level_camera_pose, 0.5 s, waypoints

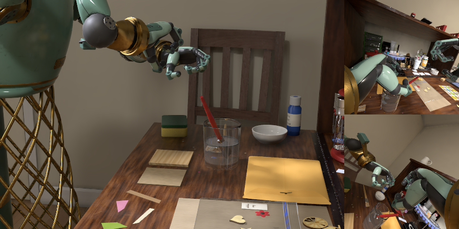R -1 162 989, 39 76 51, 58 -64 51, 17, tips 13 19 90, 14 60 91, 5 37 62. L 34 204 1050, 6 41 -91, -96 27 6, 19, tips 14 -18 90, 14 -61 91, 5 -37 62. Camera 397, 0 27 96, 100 0 0
R500540497539576551558436551017t500500500i500500500m500500500 L509551513506541409404527506019t500500500i500500500m500500500

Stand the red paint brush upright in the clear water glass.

R500541497540576552557436551018 L504546515506541409404527506019m500501500
